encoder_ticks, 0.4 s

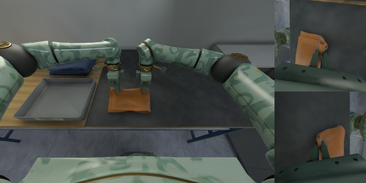R joints 89 14 -90 79 -119 115 117, 461 -40 51, -34 1 -94, -94 1 34, 9. L joints 97 24 -102 84 140 -105 1, 467 111 51, -34 -1 -94, 94 -1 -34, 13. Torso joints 289. Base. Head 0 55. Camera 158 0 473, 57 0 -82, 0 -100 0
3064,2209,1024,2944,695,3352,3383,9,3156,2322,887,3009,3644,853,2060,13,289,0,0,2048,2047,2673

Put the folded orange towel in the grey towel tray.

3101,2198,1022,2917,742,3418,3339,5,3195,2314,880,2988,3756,787,2077,8,289,0,0,2048,2047,2673
